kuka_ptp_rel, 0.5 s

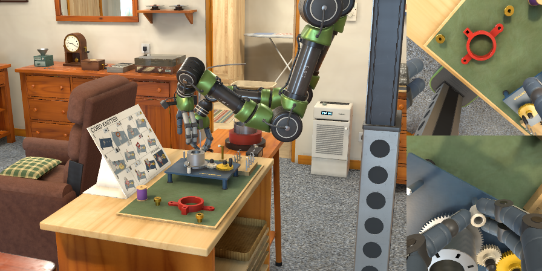R joints -12 14 81 15 -62 153, 592 -94 115, -5 -4 -100, -82 -57 7, 6, tips 0 -11 145, 12 11 146, -12 13 146. L joints 18 9 117 38 -105 129, 504 291 287, 0 0 -100, 64 -77 0, 106, tips 0 62 146, 12 -61 147, -12 -60 147. Torso joints 804. Base. Camera -162 1936 795, 33 -90 -28, -94 -34 -1

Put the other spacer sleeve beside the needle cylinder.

R: PTP_REL {A1 -0.02, A2 0.47, A3 -5.24, A4 0.78, A5 4.60, A6 -1.49}
R: GRIP(0.0)
L: GRIP(105.6)
